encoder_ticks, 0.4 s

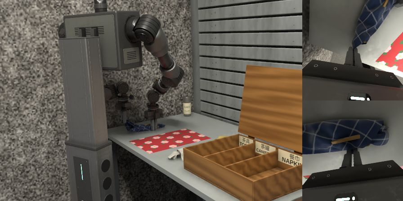R joints 46 -2 -80 54 -63 -40 61, 448 9 14, 3 5 -100, 94 -35 1, 7. L joints -10 -6 -8 111 -33 -105 26, 323 141 81, -2 1 -100, -23 -97 -1, 2. Torso joints 944. Base. Camera -1256 -1229 639, 79 58 -21, 58 -81 -6
2567,2022,1133,2662,1327,1597,2747,7,1936,1974,1954,3308,1671,850,2344,2,944,0,0,2048

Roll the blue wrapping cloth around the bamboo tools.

2568,2023,1135,2667,1322,1594,2751,7,1936,1974,1954,3308,1671,850,2345,0,944,0,0,2048
